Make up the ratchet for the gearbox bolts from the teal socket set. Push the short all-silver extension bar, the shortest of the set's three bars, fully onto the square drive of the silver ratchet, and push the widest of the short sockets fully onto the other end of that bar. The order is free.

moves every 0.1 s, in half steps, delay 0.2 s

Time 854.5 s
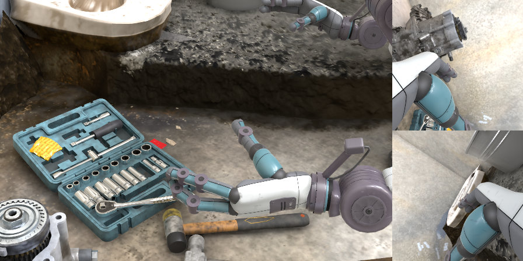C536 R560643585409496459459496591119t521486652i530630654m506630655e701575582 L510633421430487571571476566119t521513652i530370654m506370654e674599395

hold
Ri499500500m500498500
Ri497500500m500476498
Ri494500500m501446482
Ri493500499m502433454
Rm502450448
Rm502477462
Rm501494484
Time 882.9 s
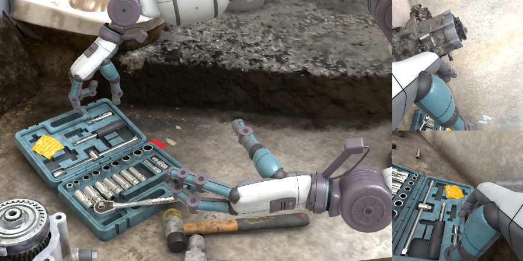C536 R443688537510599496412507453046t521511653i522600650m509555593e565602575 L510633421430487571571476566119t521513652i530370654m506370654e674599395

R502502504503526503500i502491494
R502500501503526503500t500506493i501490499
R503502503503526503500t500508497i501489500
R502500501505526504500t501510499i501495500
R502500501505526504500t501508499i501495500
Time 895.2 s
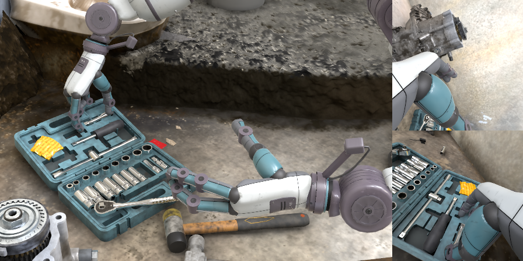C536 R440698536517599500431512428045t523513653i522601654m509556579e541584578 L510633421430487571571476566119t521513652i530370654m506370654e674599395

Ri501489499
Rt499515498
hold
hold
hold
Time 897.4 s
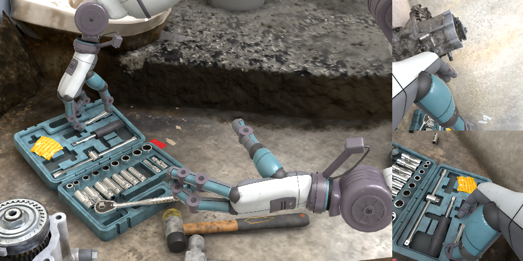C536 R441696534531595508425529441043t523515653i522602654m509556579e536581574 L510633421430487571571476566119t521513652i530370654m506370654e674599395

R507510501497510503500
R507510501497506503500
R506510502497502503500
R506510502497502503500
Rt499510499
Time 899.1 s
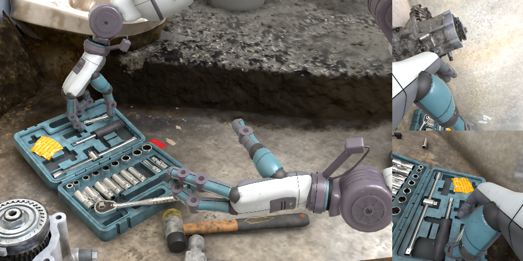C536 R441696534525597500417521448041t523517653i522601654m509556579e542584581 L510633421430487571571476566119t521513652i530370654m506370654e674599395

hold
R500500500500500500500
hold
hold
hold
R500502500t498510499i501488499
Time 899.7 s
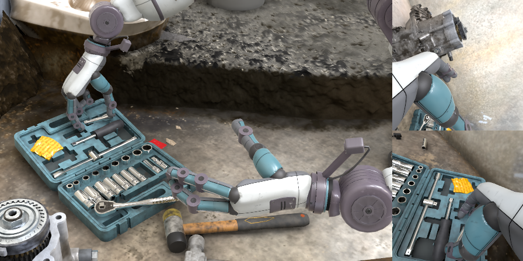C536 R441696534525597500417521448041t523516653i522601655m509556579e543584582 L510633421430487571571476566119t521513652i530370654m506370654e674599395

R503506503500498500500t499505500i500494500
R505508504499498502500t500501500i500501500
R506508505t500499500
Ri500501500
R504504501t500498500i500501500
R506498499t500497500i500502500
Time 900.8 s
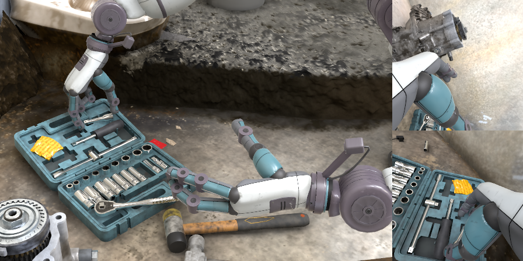C536 R443693534524597499417520448049t523512654i522607655m509556579e544585585 L510633421430487571571476566119t521513652i530370654m506370654e674599395

Rt498497500i499502500m500499509
Rt499498500m500500506
Rm500501504
Rt500501500i500501500m500501503
R500500500502510501500t500504499i500497499
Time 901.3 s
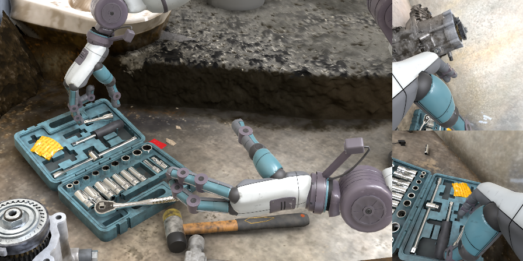C536 R443690533524597499417520448053t521508653i521608655m509554591e546584588 L510633421430487571571476566119t521513652i530370654m506370654e674599395

R502500501505520504500t501507495i500494497
R502500504506528505500t502511487i501491491
R502498504505530507500t502511481i502490486
R502500504505532507500t502507486i503491484
R502500501506532505500t501506492i503491489
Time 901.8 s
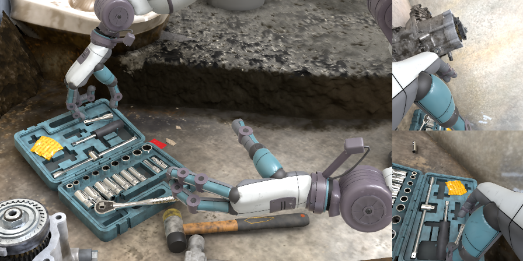C536 R443689534521598499409519462038t523518645i522600649m509554593e548585590 L510633421430487571571476566119t521513652i530370654m506370654e674599395

R502500501506532505500t500507497i502491494e518514500
R502498501505532507500t500510498i501490498
R502498504505532507500t500508499i501490500
R503500503508532506500i500495500
R500500503508532506500t500505500i500496500
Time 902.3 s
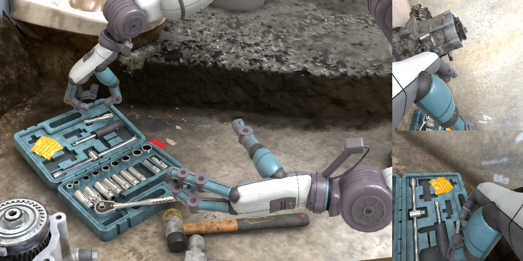C536 R444689534516599497402516492018t524530633i525584635m509554593e554589591 L510633421430487571571476566119t521513652i530370654m506370654e674599395

R502500501506532505500t500496500i500499500
R502498501506532505500t500499499i501495499m500500497
R503500503508532506500t500499500i500499500m499500500
R503502500508530506500t500503500m500500501
R502500501506530505500t500504501m500500502e503512471
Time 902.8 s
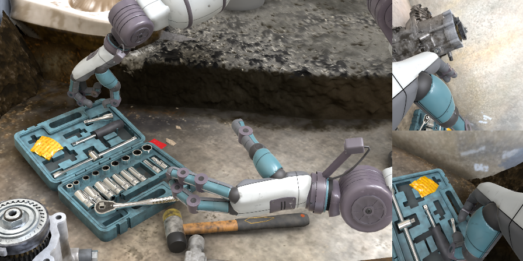C536 R444689536510599499403510523013t524532633i526578635m509555592e559595586 L510633421430487571571476566119t521513652i530370654m506370654e674599395

R503500500506532505500t500501500i500499500
R502500501508532506500t501503499i501496499m500500497
R502502501509532505500t500502500i500500501m500500499
R502502501507532504500t500502499i500499499
R502502501506532505500t500501500i500502500m500500502
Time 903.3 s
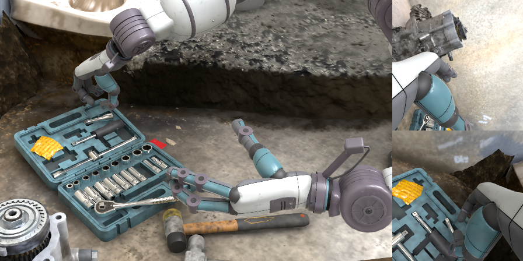C536 R444689536505600502414503551009t524536633i527576635m509554592e561599578 L510633421430487571571476566119t521513652i530370654m506370654e674599395

R502504501506532505500e489504463
R500510500506532505500i500502501
R497512500509532505500
R500514500507532504500
R497516500506532505500
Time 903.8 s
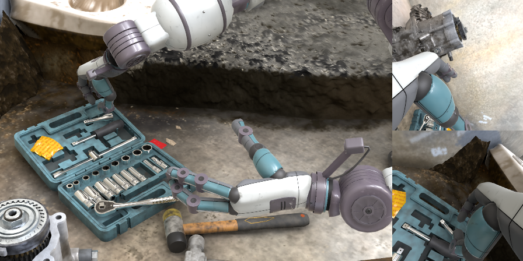C536 R444690537502600506433497574008t524538633i527578635m509554593e559600567 L510633421430487571571476566119t521513652i530370654m506370654e674599395

R497518500506530505500
R498518499506530505500
R500514500506526505500
R498510499505520504500
hold
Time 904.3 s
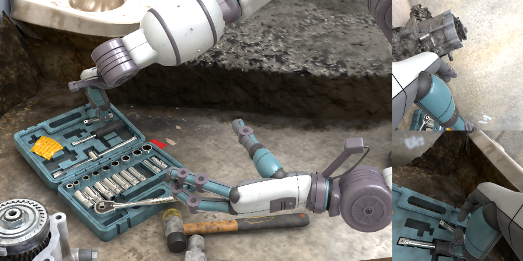C536 R443694537500599511458490590008t524538633i527579635m509554593e553599553 L510633421430487571571476566119t521513652i530370654m506370654e674599395

R500500500
R500500503
hold
hold
R499508504500502497500
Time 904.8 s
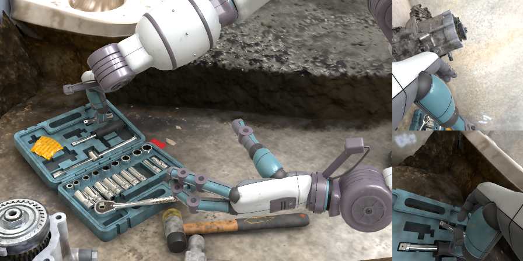C536 R443695537499599513464488592008t524538633i527579635m509554593e551598548 L510633421430487571571476566119t521513652i530370654m506370654e674599395

R499518507
R499522507497502497500
R501522506497502497500
R497520503
R497518500
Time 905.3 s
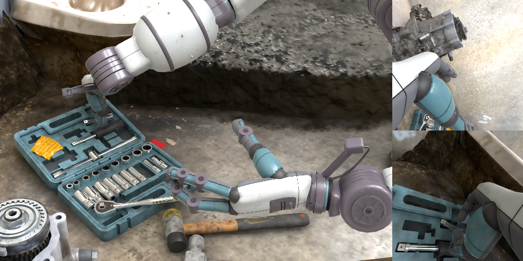C536 R443699539502599511465490593008t524538633i527579635m509554593e549596546 L510633421430487571571476566119t521513652i530370654m506370654e674599395

R499512502
hold
hold
R500504500506500502500
R501504498512498504500i499500500
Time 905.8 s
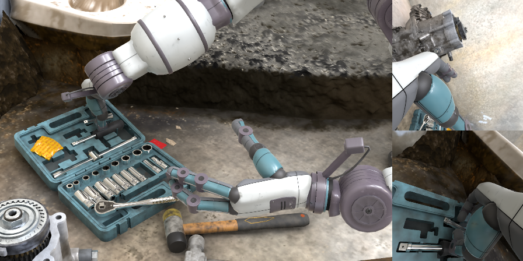C536 R443702539502599511465490593008t524538633i527579635m509554593e546595543 L510633421430487571571476566119t521513652i530370654m506370654e674599395

R501504498510498503500
hold
Rt500499501
R502504501
Rt499501501i500498500
Rt500504501i501495500
R500506500
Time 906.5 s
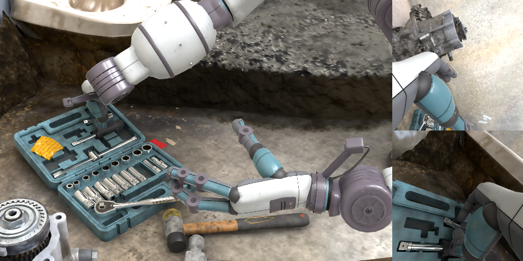C536 R443702539500599517465484592008t524538633i526579635m509554593e546594541 L510633421430487571571476566119t521513652i530370654m506370654e674599395

Rt500504500i501495500
Rt500503500i500495500
Rt500503500i500495500
Rt500503500i500495500
Rt500504500i500495500
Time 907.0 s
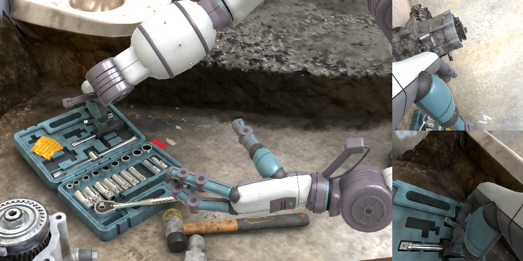C536 R443702539500599517465484592001t524542633i527572635m509554593e545594540 L510633421430487571571476566119t521513652i530370654m506370654e674599395

Rt500501500i500499500
Rt500502499i500499499m500500499
Rt501503498i501497498m500500496
hold
Rt501504498i501496498m500500496
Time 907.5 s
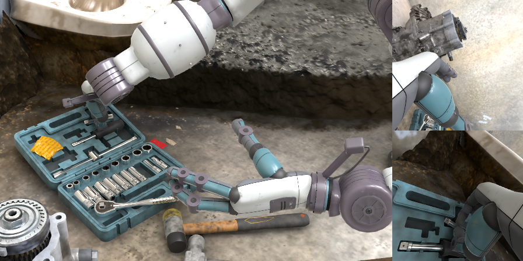C536 R443702539500599517465484592000t524543634i527569636m509554593e545594540 L510633421430487571571476566119t521513652i530370654m506370654e674599395

Rm500500496
R502504501m500500496
Rm500500496
Rm500500496
hold
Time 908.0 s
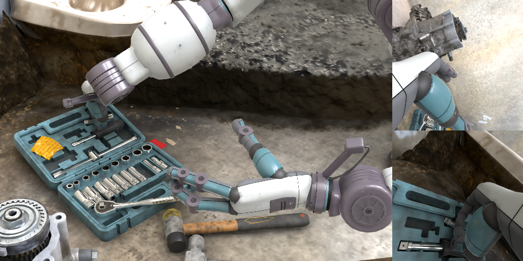C536 R443702539500599517465484592000t524544633i528568635m509555587e545594540 L510633421430487571571476566119t521513652i530370654m506370654e674599395

Rm500500496
hold
hold
R502500501m500501498
R502498501
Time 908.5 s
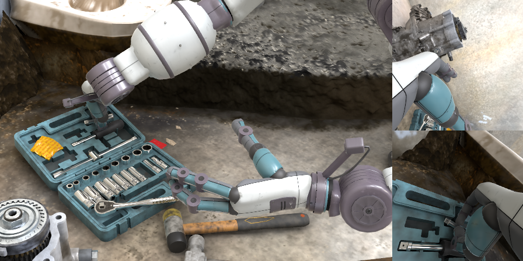C536 R443702539500599517465484592000t524544633i528568635m509555581e545594540 L510633421430487571571476566119t521513652i530370654m506370654e674599395

R500496500
R501492498
R501490498
R501488498
R503488497
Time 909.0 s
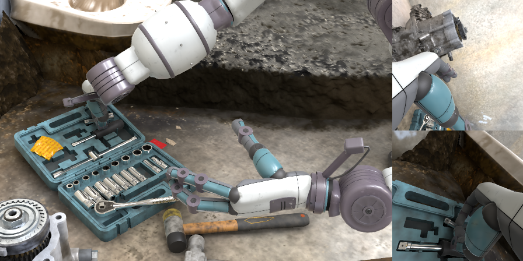C536 R443702539500599517465484592000t524544633i528568635m509556579e546595541 L510633421430487571571476566119t521513652i530370654m506370654e674599395

R504486498
R503484500
R504482501
R510480500e511508524
R511478499
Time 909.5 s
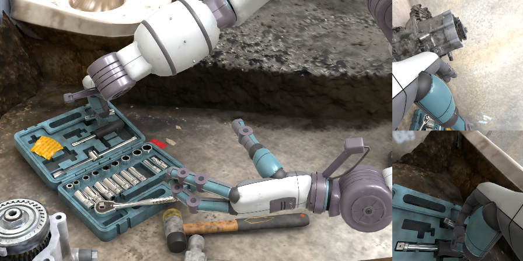C536 R444698539499599517465484592000t524544633i528568635m509556579e549597544 L510633421430487571571476566119t521513652i530370654m506370654e674599395

R510478500
R507488501
R503496500
hold
hold
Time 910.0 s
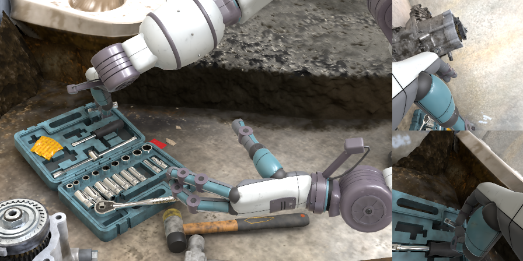C536 R446693539499599517465484592000t524544633i528568635m509556579e552599550 L510633421430487571571476566119t521513652i530370654m506370654e674599395

R515498494498492499500
R534496489497482497500
R555494486497472497500
R565492481495466496500
R573492477495464496500e575524582
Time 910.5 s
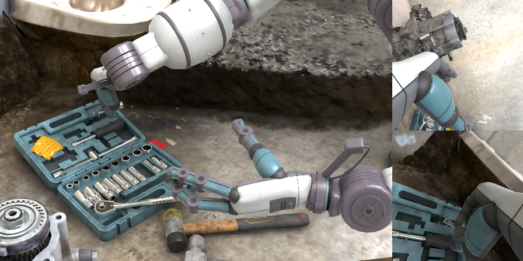C536 R451692537499599516456485589000t524544633i528568635m509556579e557601554 L510633421430487571571476566119t521513652i530370654m506370654e674599395

R575490478493462496500e569514583
R576492480493462496500e566508580
R575490478494462495500e560502575
R576494477494462495500e554498573
R575496478494462495500e550492569
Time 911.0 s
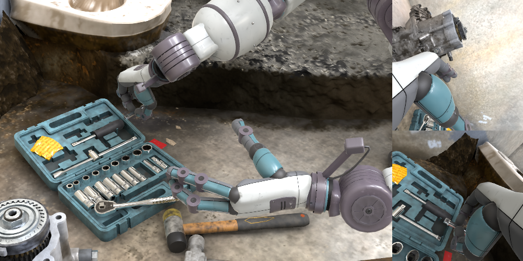C536 R471689531497599511428491569000t524544633i528568635m509556579e577607575 L510633421430487571571476566119t521513652i530370654m506370654e674598395

R576506477494462495500e548488565
R579516476493462496500e543486558
R581532476493464496500e541488551
R581544476494464495500e537490543
R579552476494466495500e532492534
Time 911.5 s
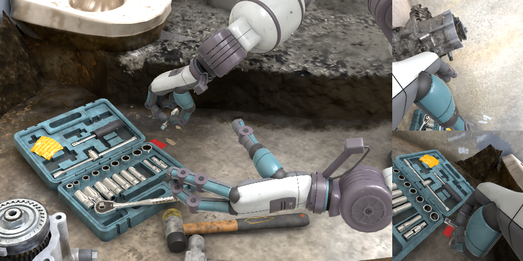C536 R491691524498600505408496540000t524544633i528568635m509556579e591605592 L510633421430487571571476566119t521513652i530370654m506370654e674598395

R572554479493470496500e527492527
R554556485494478498500t501504499i501495497e517498511
R533556491497486497500e510502498
R514546496e503506490
R504534498
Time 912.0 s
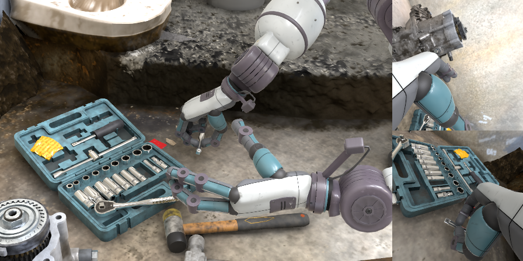C536 R510705518500600500401500515000t524544633i528568635m509556579e599603600 L510633421430487571571476566119t521513652i530370654m506370654e674599395

R500524500
R500520500
hold
R499504502
R499500502
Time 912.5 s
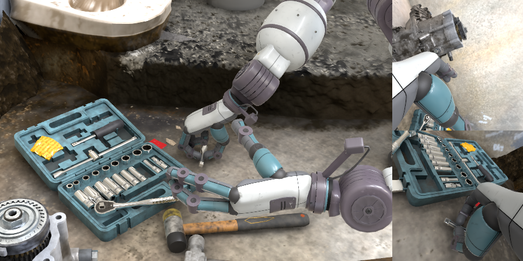C536 R511713517501600500401501514000t524544633i528568635m509556579e599605596 L510633421430487571571476566119t521513652i530370654m506370654e674599395

hold
hold
R500502500
R500506500
hold
hold
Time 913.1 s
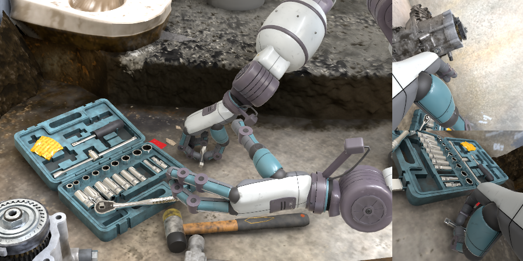C536 R511714517501600500401501514000t524544633i528568635m509556579e599605596 L510633421430487571571476566119t521513652i530370654m506370654e674599395

hold
R500502500
R500504500
R500504500
hold
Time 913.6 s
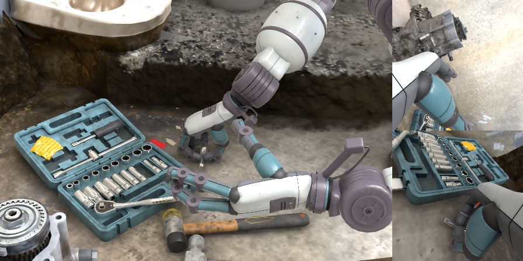C536 R511714517501600500401501514000t524544633i528568635m509556579e599605596 L510633421430487571571476566119t521513652i530370654m506370654e674599395

hold
Lm500501500
Li497500500m500518500
Li494500500m500549485
Li493500499m502567457
Li494500499m503555442
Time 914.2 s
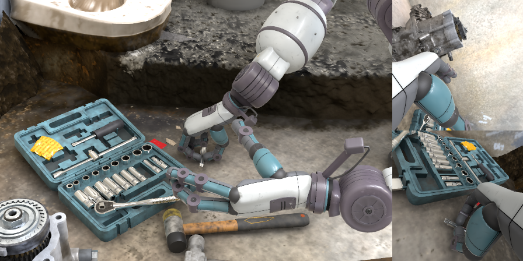C536 R511714517501600500401501514000t524544633i528568635m509556579e599605596 L510633421430487571571476566118t521514652i528371654m506380655e674599395

Lm503527455
hold
Lm500501493
hold
hold
